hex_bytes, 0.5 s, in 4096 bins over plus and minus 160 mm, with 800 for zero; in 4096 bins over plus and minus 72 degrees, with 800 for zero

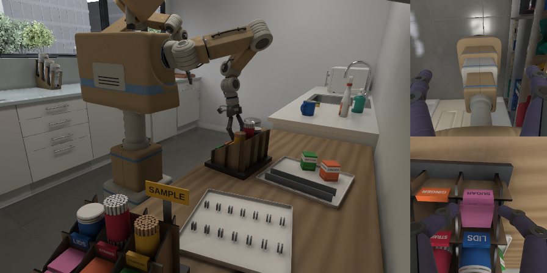R 159 368 1108, 18 97 -15, 63 0 78, 53, tips 0 -35 146, 0 34 147. L -138 158 1425, 0 100 0, 85 0 -53, 126, tips 0 75 146, 0 -74 147. Base. Camera 1309, 1 32 95, 100 -3 0

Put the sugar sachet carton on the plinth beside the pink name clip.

8837E57AC7FF8017F1C728008958018007618007FF7FA800800800800000800800800800800800800800800
